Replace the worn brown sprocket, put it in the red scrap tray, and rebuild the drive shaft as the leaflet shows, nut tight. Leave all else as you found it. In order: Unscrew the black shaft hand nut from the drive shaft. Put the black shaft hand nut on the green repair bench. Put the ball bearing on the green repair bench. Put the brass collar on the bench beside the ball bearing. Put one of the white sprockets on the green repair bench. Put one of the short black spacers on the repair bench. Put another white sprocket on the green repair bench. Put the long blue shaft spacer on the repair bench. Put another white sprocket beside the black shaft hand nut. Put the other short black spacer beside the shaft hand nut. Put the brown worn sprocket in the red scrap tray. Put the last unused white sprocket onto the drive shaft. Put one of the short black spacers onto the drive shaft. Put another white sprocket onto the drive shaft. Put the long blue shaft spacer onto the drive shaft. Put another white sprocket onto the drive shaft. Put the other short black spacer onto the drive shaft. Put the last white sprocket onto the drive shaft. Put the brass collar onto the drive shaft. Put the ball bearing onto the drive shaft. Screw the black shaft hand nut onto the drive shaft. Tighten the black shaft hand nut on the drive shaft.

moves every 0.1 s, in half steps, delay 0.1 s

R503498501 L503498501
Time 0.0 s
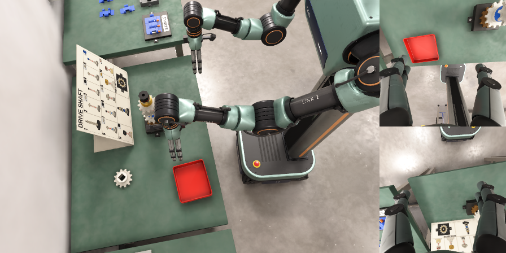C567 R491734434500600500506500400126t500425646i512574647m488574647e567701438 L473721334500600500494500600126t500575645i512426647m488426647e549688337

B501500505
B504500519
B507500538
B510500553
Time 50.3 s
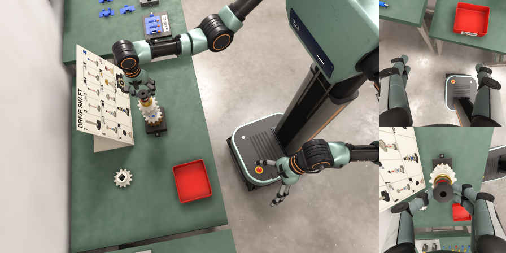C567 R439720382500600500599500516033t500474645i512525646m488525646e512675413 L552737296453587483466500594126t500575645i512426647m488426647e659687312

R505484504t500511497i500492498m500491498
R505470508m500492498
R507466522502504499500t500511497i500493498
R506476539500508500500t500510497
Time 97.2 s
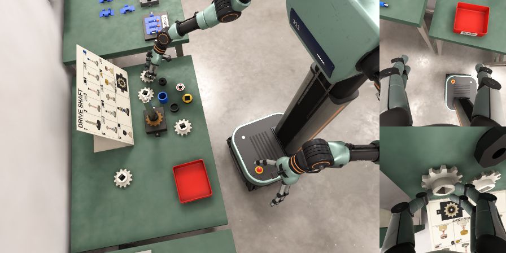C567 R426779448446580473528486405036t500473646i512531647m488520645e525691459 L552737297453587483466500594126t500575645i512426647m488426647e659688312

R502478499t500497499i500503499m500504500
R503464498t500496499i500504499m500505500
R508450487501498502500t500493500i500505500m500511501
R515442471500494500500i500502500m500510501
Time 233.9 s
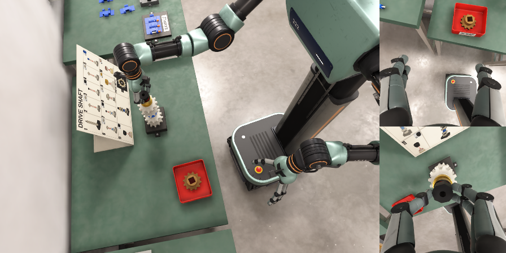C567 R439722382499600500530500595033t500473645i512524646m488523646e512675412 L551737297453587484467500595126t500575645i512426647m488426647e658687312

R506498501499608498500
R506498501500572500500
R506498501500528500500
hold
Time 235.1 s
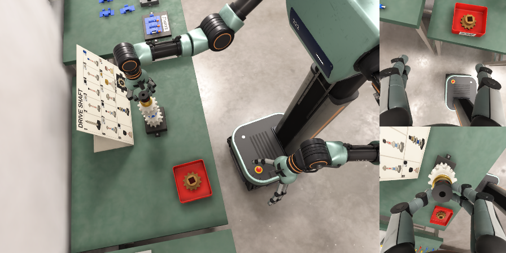C567 R439723382500600500580500560034t500473645i512524646m488523646e512675412 L551737297453587484467500595126t500575645i512426647m488426647e658687312

R503498501500486500500t500498500i500502500m500502500
R503498501500452500500t500497500i500504500m500504500
R503498501500414500500t500497500i500505500m500505500
R503498501500396500500t500497500
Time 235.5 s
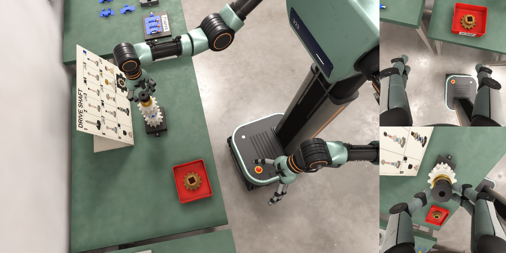C567 R439723382500600500569500572038t500470645i512526646m488524646e512674412 L551737297453587484467500595126t500575645i512426647m488426647e658688312

R501498502500392500500i500504500m500504500
R502496503498392501500t500499500m500503500
R502498503498392501500
R502498503500392500500m500502500
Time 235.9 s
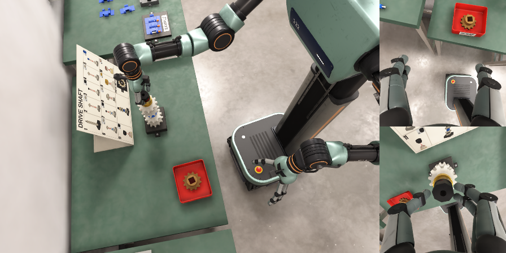C567 R439722381500600500501500600046t500467645i512530646m488529646e512675412 L551737297453587484467500595126t500575645i512426647m488426647e658688312

R501498502500394500500
R501498502500392500500
R501498502500392500500m500501501
R501498502500392500500
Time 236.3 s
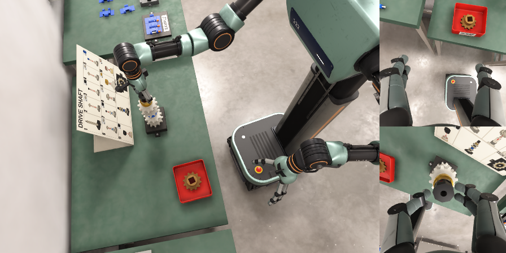C567 R439723382500600500430500572047t500467645i512531646m488531646e512675412 L551737297453587484467500595126t500575645i512426647m488426647e658688312

R503498501498394501500
R503498501498392501500
R502498503500392500500
R502498503501390502500
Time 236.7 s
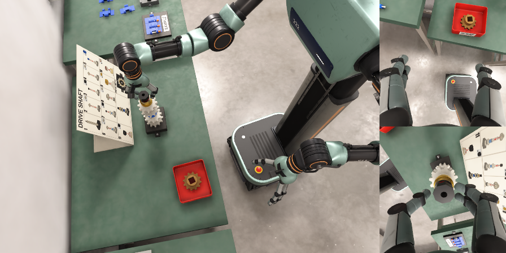C567 R439723381500600500400500503047t500467645i512531646m488532647e512675412 L551737297453587484467500595126t500575645i512426647m488426647e658688312

R501498502501392502500
R503498501500394500500
R501498502500392500500
R502498503500392500500
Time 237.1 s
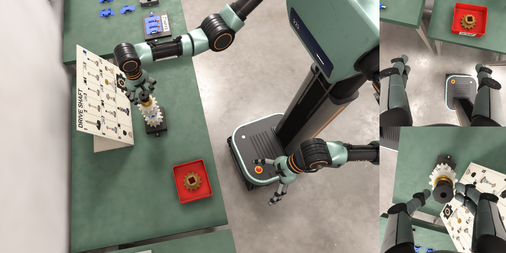C567 R439723381500600500427500432047t500467645i512531646m488532647e512675412 L551737297453587484467500595126t500575645i512426647m488426647e658688312

R502498503500394500500
R501498502500394500500
R501498502500394500500t500504500i500497501m500495500
R503498501500394500500t500512500i500489501m500488500
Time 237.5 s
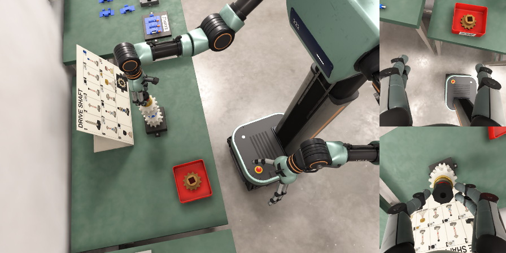C567 R439723382500600500497500400047t500467645i512531646m488532647e512675412 L551737297453587484467500595126t500575645i512426647m488426647e658688312

R503498501500402500500i500489500m500488500
R503498501500436500500t500503499i500498499m500498499
R502498499500478500500t500509497i500497498m500495498
R502498499500502500500t500517493i500491496m500488495
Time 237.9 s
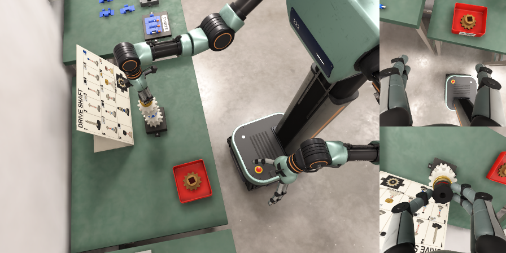C567 R439722382500600500557500418035t500472646i512524647m488525648e512675412 L551737298453587484467500595126t500575645i512426647m488426647e658688312

R502498499498508501500t500522492i500486496m500484495
Ri500487496
Rt500522492i500485496m500482495
hold
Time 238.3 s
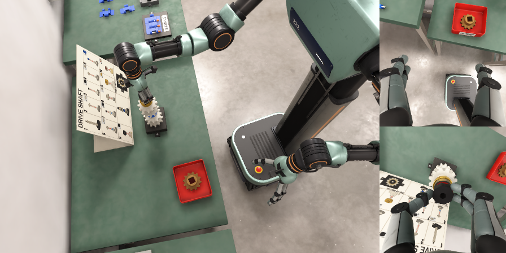C567 R439723382500600500555500417033t500474645i512523646m488525646e512675413 L551737298453587484467500595126t500575645i512426647m488426647e658688312

hold
R502496499500544500500
R502496499500588500500
R502496499500608500500
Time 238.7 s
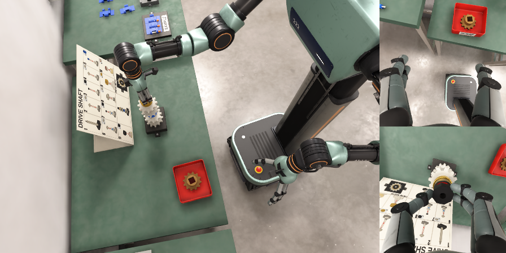C567 R439723382500600500537500407032t500474645i512522646m488524646e512675413 L551737298453587484467500595126t500575645i512426647m488426647e658688312

R502496499500610500500
R501496502500610500500
R501496502500610500500
R501496502500608500500
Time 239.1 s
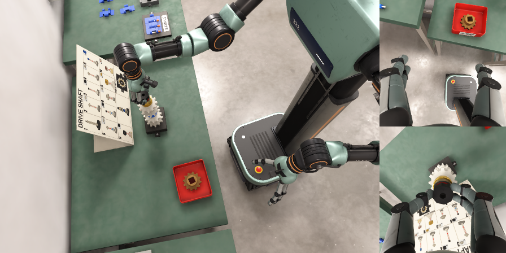C567 R439723381500600500460500408032t500474645i512522646m488525647e512675412 L551737297453587484467500595126t500575645i512426647m488426647e658688312

R502496503500608500500
R502496503500610500500
R502496503500610500500
R503496505500608500500
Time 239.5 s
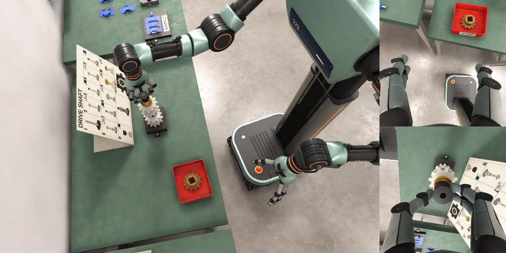C567 R439723381500600500407500463032t500474645i512523646m488525647e512675412 L551737297453587484467500595126t500575645i512426647m488426647e658688312

R503496505500608500500
R503496505500610500500
R506496506499610498500
R506496506499612498500
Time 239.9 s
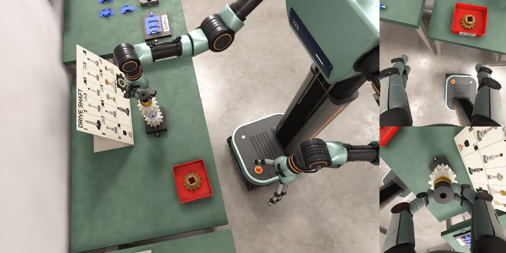C567 R439723381499600500408499539032t500474645i512523646m488525647e512675412 L551737297453587484467500595126t500575645i512426647m488426647e658687312

R506496506501606497500
R508496505501580497500
R508496505500554500500
R509496503500542500500
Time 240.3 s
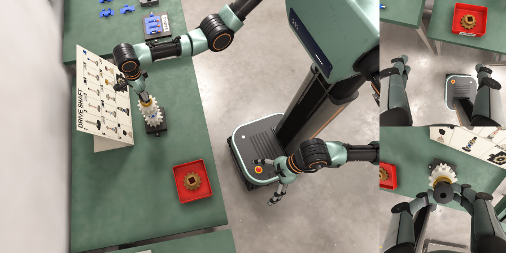C567 R438723381499600500451500587033t500474645i512523646m488525647e512675412 L550737297453587484467500595126t500575645i512426647m488426647e658687312

R509496503499538498500
R509496503499538498500
R509496503499538498500
R509496503499538498500
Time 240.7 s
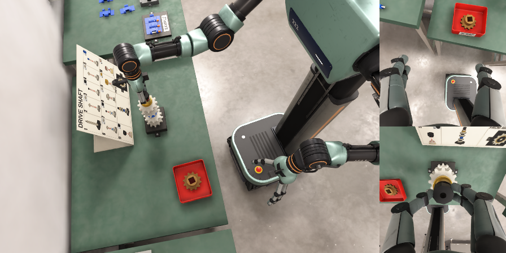C567 R438723381499600500478500597033t500474645i512523646m488525647e512675412 L550737297453587484467500595126t500575645i512426647m488426647e658687312

R509496503499538498500
R509496503499538498500
R511496502499538498500
R511496502499538498500
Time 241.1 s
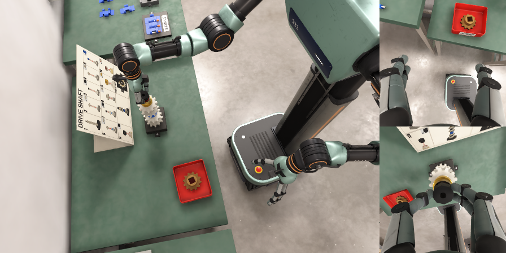C567 R438723382499600500505500600033t500474645i512523646m488525647e512675413 L550737297453587484467500595126t500575645i512426647m488426647e658687312

R510496501499536498500
R510496501499538498500
R510496501500538500500
R510496501500538500500
